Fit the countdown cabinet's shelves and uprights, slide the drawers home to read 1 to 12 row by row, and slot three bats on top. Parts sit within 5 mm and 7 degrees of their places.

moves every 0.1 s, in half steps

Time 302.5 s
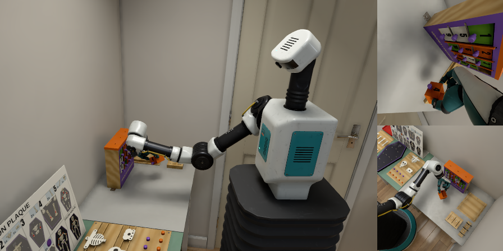C523 R467678553568565534427557537024t515520624i515573625m506544564r490541557l478541551e527649513

R477472535457440493500
R486474529458440498500r500502499
R493476524460440502500
R500478519463438509500
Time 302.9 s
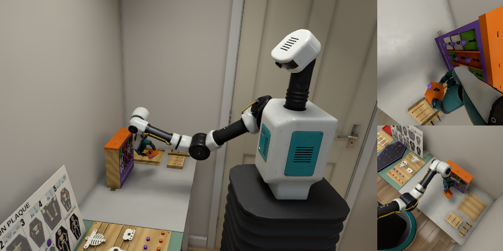C523 R463674560555574540423563489024t515520624i515573625m506545563r490543556l478542551e526644524

R503478517466438516500
R505478518468438520500
R507480519472438525500
R506480521474438528500
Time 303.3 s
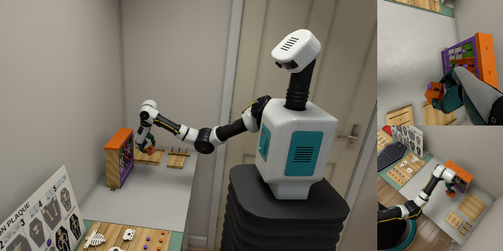C523 R462671564528587540431547445024t515520624i515573625m506545563r490543556l478542551e533643538

R507480522478438533500
R507480522480440537500
R508482520482442541500
R508482520483444544500
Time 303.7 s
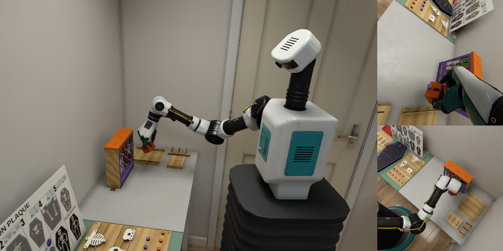C523 R461668568490594532453524415024t515520624i515573625m506545563r490543556l478542551e548639556

R507482522486448546500
R506484523490450548500
R505486522491456547500
R505490522492462545500
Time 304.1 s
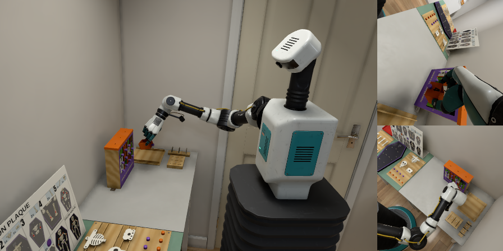C523 R461665572453587515481506402024t515520624i515573625m506545563r490543556l478542551e561628570

R498490521495466544500
R491490521497470541500
R475490517496478531500
R465494510498488518500
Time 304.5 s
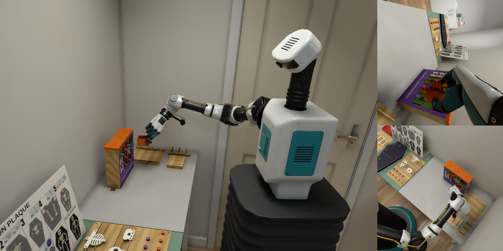C523 R458662576430572500500500400024t515520624i515573625m506545563r490543556l478542551e563624572

R471498500500494507500
hold
R501496498
hold
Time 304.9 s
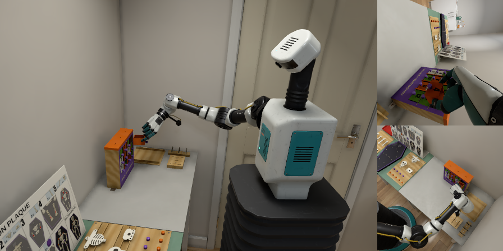C523 R454663576428570498503500400024t515520624i515573625m506545563r490543556l478542551e558627569

hold
hold
R494496498499500502500
R488498499499498502500
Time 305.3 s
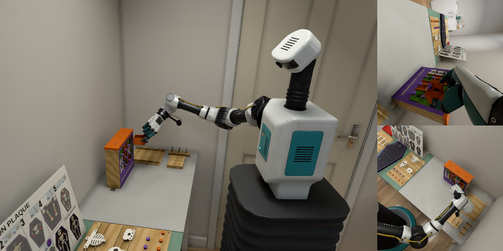C523 R453662576428569498503500400024t515520624i515573625m506545563r490543556l478542551e557627569

R487498498
R491496499
R494496501
R497496505
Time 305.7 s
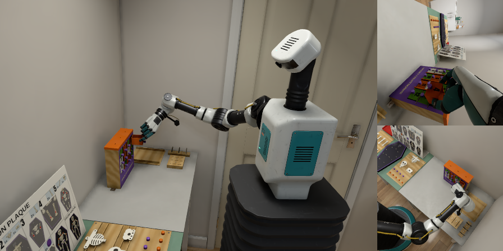C523 R451663577428569497504499400024t515520624i515573625m506545563r490543556l478542551e553628567

R498496503500504500500
R498496499500508500500
R497496493500514500500
R498496489500516500500
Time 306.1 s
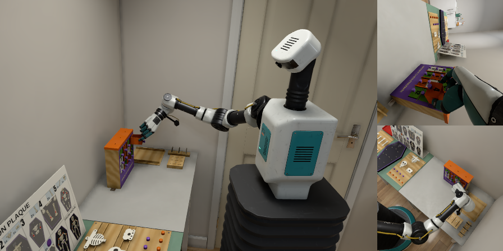C523 R450663577428569500499499400024t515520624i515573625m506545563r490543556l478542551e554628567

R496494488502516501500
R493494488502512501500
R491496492500508500500
R489498495
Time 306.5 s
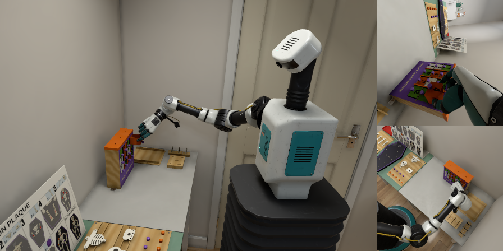C523 R448663576428569507490499400024t515520624i515573625m506545563r490543556l478542551e557629568

R486498500
R481496500
R479496498
R481496500
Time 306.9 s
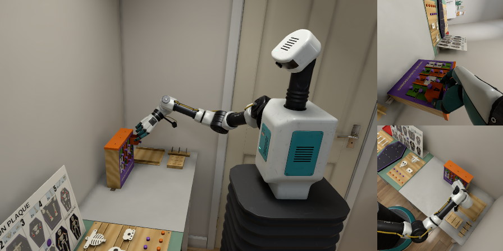C523 R445663576428569507490499401024t515520624i515573625m506545563r490543556l478542551e552631564

R483496501
R486496500
R491496499
hold
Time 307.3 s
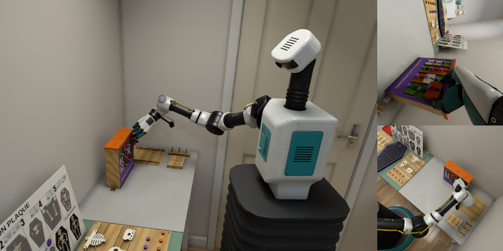C523 R441663576428569507490499401024t515520624i515573625m506545563r490543556l478542551e547631562

hold
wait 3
R503494495
hold
hold
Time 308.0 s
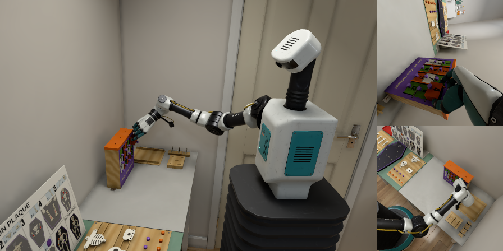C523 R441663576428569507490499401024t515520624i515573625m506545563r490543556l478542551e547631562

hold
Rt501508499i501492499
Rt500501500i500499500
Rt500498500i500502500
Rt500496500i500504500
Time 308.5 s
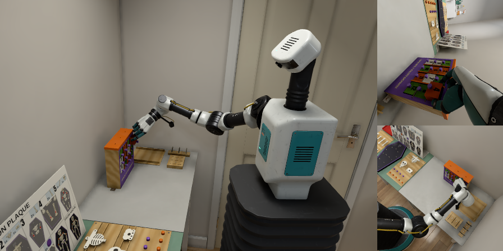C523 R441663576428569507490499401026t515518625i515575626m506545563r490543556l478542551e547631562

Rt500494500i500506500m500499503r500499502l500499501
Rm500500506r500496503l501498505
Rt500497500i500503500m500500506r500499505l500499503
Rm500500506r500499503l501498504
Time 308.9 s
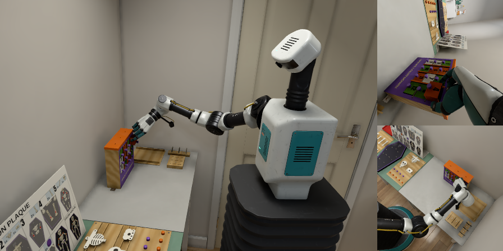C523 R441663576428569507490499401034t515513625i515581626m506544568r490540559l478540555e547631562

R512500496m500499505r500500506l501498503
R527504492501498498500m500499504r500499505
R540510483501496498500m500500503l500500502
R542514473499492497500r500500502
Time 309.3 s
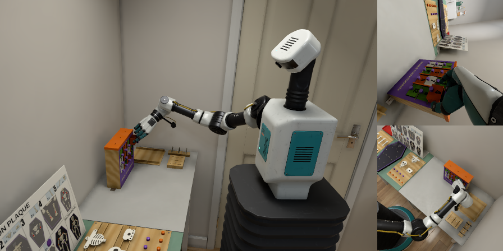C523 R445664575429570507491500400034t515513624i515581626m506543573r490540565l479538558e552631564

R531516463499490497500l500500501
R510512456499490497500r500500501l500500502
R488508463500494500500
R473504480500496500500
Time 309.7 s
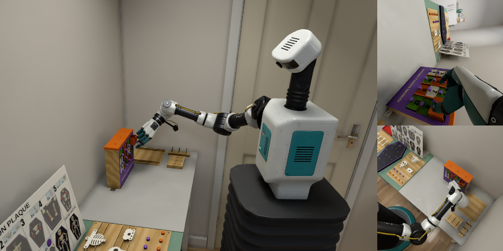C523 R448667568429571502496500400035t515512624i515581626m506544574r490540566l478539560e555634564

R466498497t500501500i500499500
R466496501
R474498500t499504500
hold
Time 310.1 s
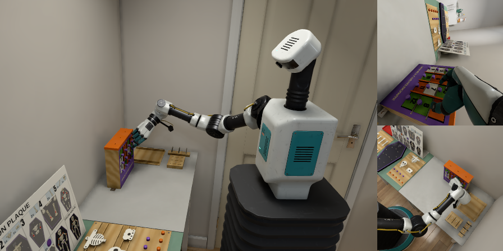C523 R442668568429571502497500400035t515512625i515580626m506544574r490540566l478539560e546634559

R498496496
hold
hold
R519498496
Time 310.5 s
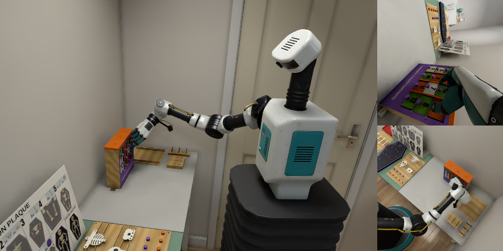C523 R442668568429571502497500400035t516511625i515580626m506544574r490540566l478539560e546634559

R539498495500502500500t498504500
R556502499499510494500
R561506502496520488500t500501500
R558510507494526484500t501499500
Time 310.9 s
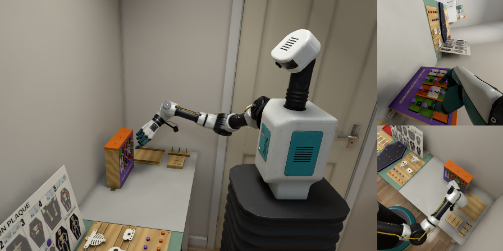C523 R450669568432573506490499400032t514515625i515580626m506544574r490540566l478539560e558633566

R551512510493530481500
R546514514493530481500
R543516514493530481500
R539514514494526484500
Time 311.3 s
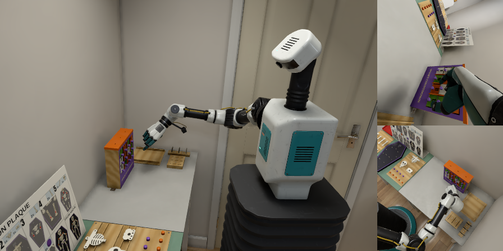C523 R460673572445582515470497405033t515514625i515580626m506544574r490540566l478539560e570627573

R534510510493520488500
R521504504494510494500
R509500501498504496500
hold
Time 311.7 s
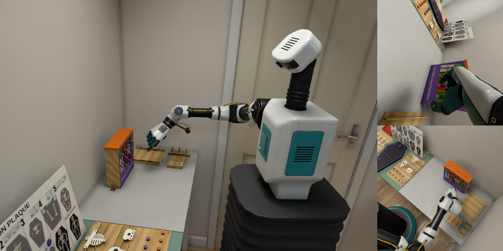C523 R465675574451585517461496408033t515514625i515580626m506544574r490540566l478539560e573622576

hold
hold
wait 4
Rt500499500i500502500m500500501
Rt500494501i502508501m499501512
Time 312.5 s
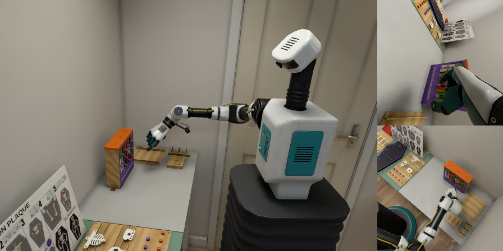C523 R465675574451586517461497408033t515514625i515580626m506544574r490540566l478539560e573623576

Rt500485501i505515501m498511533
Rt500478499i506521499m499541547
Rt500480498i506518498m500555539
Ri504511498m502550518
